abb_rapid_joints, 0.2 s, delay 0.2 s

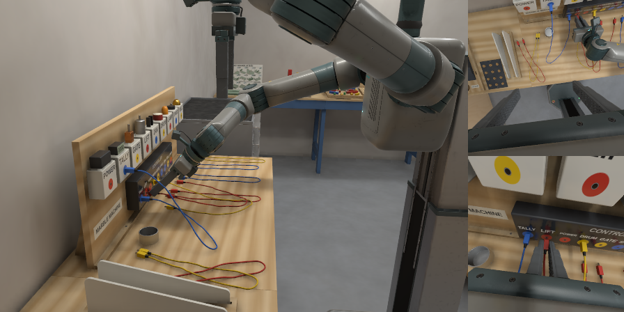R joints 72 13 -96 83 27 -70 87, 785 5 84, 71 0 -71, 0 -100 0, 12. L joints 116 44 -88 107 -66 103 -114, 532 229 456, 0 0 -100, 0 -100 0, 128. Torso joints 785. Base. Camera 439 1114 583, 8 -95 -31, -100 -8 1
T_ROB_R: MoveAbsJ [72.0,12.5,-95.8,83.2,27.0,-70.3,86.6], vmax, fine, tool0;
T_ROB_R: g_MoveTo 11.8;
T_ROB_L: MoveAbsJ [116.1,43.8,-88.0,106.9,-65.8,103.2,-113.7], vmax, fine, tool0;
T_ROB_L: g_MoveTo 128.0;
Set_torso [785.2];
Set_base [0.0,0.0,0.0];

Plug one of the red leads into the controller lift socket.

T_ROB_R: MoveAbsJ [71.9,11.4,-95.2,78.6,27.6,-67.5,84.5], vmax, fine, tool0;
T_ROB_R: g_MoveTo 0.0;
T_ROB_L: MoveAbsJ [115.9,43.7,-88.2,106.4,-66.0,103.2,-114.1], vmax, fine, tool0;
Set_base [-0.4,0.0,0.0];
